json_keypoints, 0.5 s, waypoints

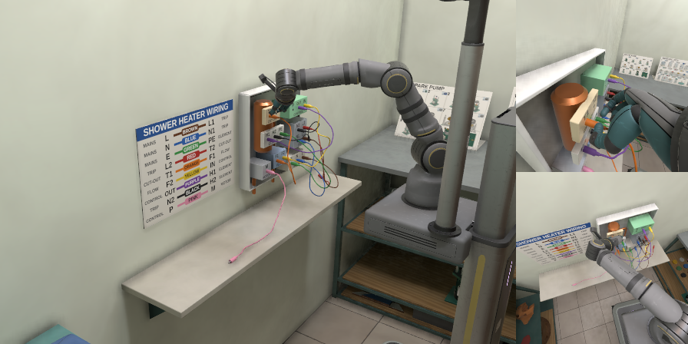R 550 148 376, 61 -1 -79, -1 -100 0, 6, tips 13 26 90, 15 53 91, 5 37 55. Base. Camera -478 1497 835, 59 -72 -37, -77 -63 1
{"arm": {"points": [476.7, 149.4, 471.5, 550.1, 161.4, 376.3, 549.7, 134.9, 376.4], "thumb": [13.4, 25.8, 89.6], "index": [15.1, 52.6, 91.3], "middle": [5.0, 37.2, 54.6]}, "base": [0.0, 0.0, 0.000]}

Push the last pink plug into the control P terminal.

{"arm": {"points": [475.3, 149.0, 472.6, 548.7, 160.9, 377.4, 548.3, 134.4, 377.5], "thumb": [14.2, 26.1, 90.1], "index": [15.1, 53.3, 91.7], "middle": [5.0, 36.4, 62.4]}, "base": [-0.2, -0.1, 0.000]}
